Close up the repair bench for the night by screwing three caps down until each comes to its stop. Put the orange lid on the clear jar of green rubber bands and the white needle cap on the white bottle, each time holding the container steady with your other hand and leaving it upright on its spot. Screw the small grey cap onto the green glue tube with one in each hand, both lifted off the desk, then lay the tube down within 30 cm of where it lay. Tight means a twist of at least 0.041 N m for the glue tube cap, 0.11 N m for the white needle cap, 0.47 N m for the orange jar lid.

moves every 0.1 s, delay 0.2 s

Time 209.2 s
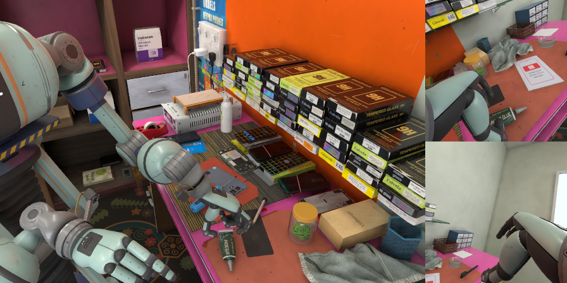C532 R476613328577563488548431446047t515504624i515589625m507544574r490540566e378622284 L505648385506596471401501484029t516484607i516422608m506456574r490460566e430635459

L484463530489492498500
L486467526491493498500
L488473522493493498500
L490479517494495499500
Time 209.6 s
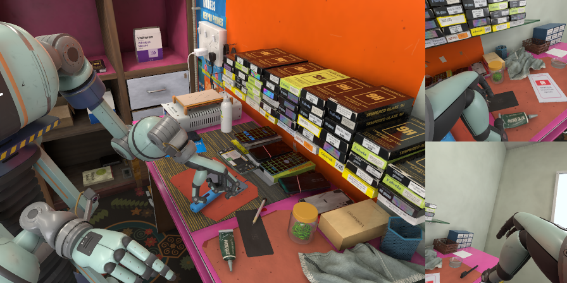C532 R476613328577563488548431446047t515504624i515589625m507544574r490540566e378622284 L499632397514589456404501472029t516484607i516422608m506456574r490460566e424635468

L492485512496497499500
L495491508498498499500
L498496504
hold
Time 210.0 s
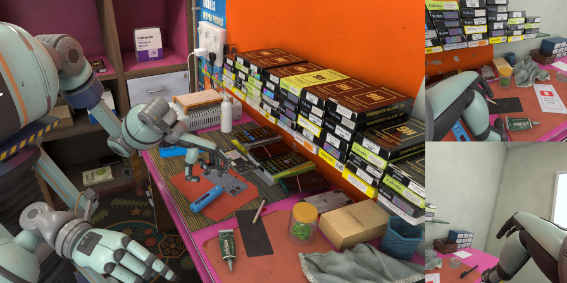C532 R476613328577563488548431446047t515504624i515589625m507544574r490540566e378622284 L495624403518585451406501466029t516484607i516422608m506456574r490460566e421636470

hold
hold
hold
hold
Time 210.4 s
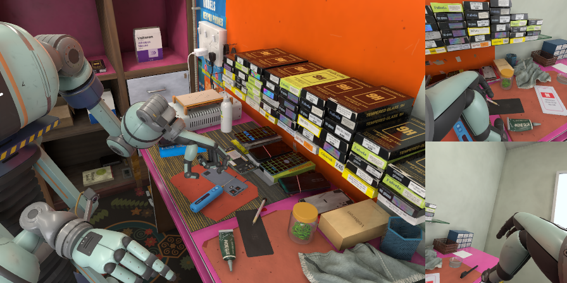C532 R476613328577563488548431446047t515504624i515589625m507544574r490540566e378623284 L496623404519585451406501465029t516484607i516422608m506456574r490460566e421635470

hold
hold
hold
hold
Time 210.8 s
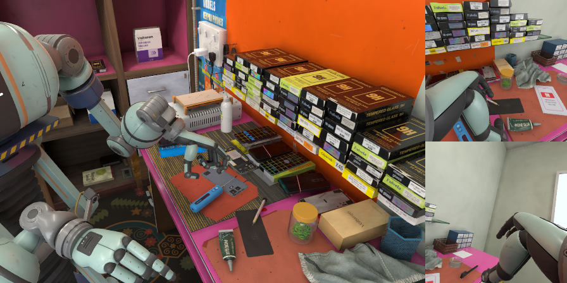C532 R476613328577563488548431446047t515504624i515589625m507544574r490540566e378623284 L496623404519585451406501465029t516484607i516422608m506456574r490460566e421635470

hold
hold
hold
hold
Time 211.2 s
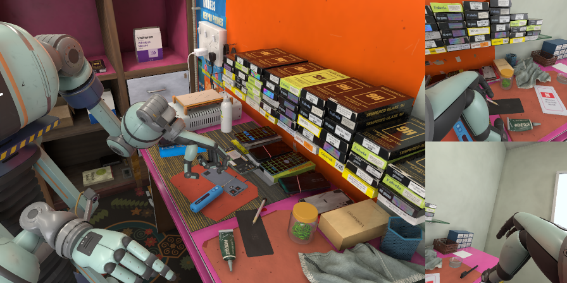C532 R476613328577563488548431446047t515504624i515589625m507544574r490540566e378623284 L496623404519585451406501465029t516484607i516422608m506456574r490460566e421635470

done
